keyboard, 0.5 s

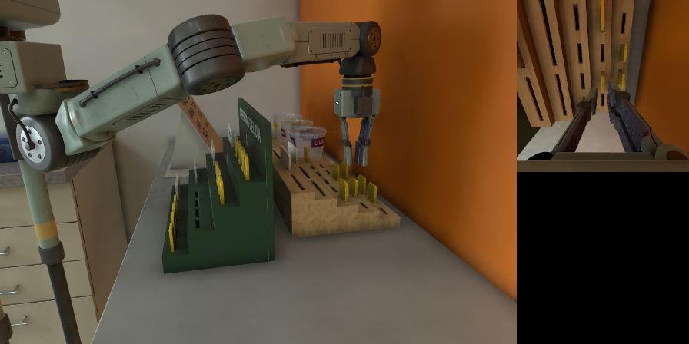R 206 227 817, 1 100 0, 99 -1 13, 16. Base. Camera 359, -1 30 95, 100 4 0

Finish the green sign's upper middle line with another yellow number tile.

> f25 w1 j1
